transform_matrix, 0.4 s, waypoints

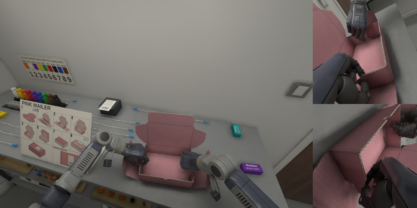R 502 -105 885, 60 -18 -78, 2 98 -21, 0, tips 16 37 107, 19 51 107, 7 45 63, -10 43 56, -22 42 51. L 458 127 885, -8 -24 -97, -28 94 -21, 0, tips 17 -38 105, 19 -51 109, 6 -44 65, -10 -41 57, -21 -40 52. Base. Head 7 38. Camera 118 12 1534, 78 10 -61, 13 -99 0
right matrix: -0.800 0.020 0.600 0.502 -0.110 0.977 -0.180 -0.105 -0.590 -0.211 -0.780 0.885; gripper: 0.000; thumb: 0.016 0.037 0.107; index: 0.019 0.051 0.107; middle: 0.007 0.045 0.063; ring: -0.010 0.043 0.056; little: -0.022 0.042 0.051
left matrix: -0.957 -0.279 -0.082 0.458 -0.252 0.937 -0.241 0.127 0.144 -0.210 -0.967 0.885; gripper: 0.000; thumb: 0.017 -0.038 0.105; index: 0.019 -0.051 0.109; middle: 0.006 -0.044 0.065; ring: -0.010 -0.041 0.057; little: -0.021 -0.040 0.052
base: 0.000 0.000 0.000
head: 0.130 0.660

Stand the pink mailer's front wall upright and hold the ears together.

right matrix: -0.804 0.015 0.594 0.501 -0.121 0.974 -0.189 -0.106 -0.581 -0.224 -0.782 0.882; thumb: 0.016 0.060 0.092; index: 0.024 0.029 0.087; ring: -0.011 0.042 0.057
left matrix: -0.953 -0.285 -0.104 0.460 -0.252 0.936 -0.247 0.120 0.168 -0.209 -0.963 0.878; thumb: 0.021 -0.060 0.091; index: 0.024 -0.029 0.088; middle: 0.006 -0.045 0.063; ring: -0.010 -0.043 0.056; little: -0.021 -0.041 0.052
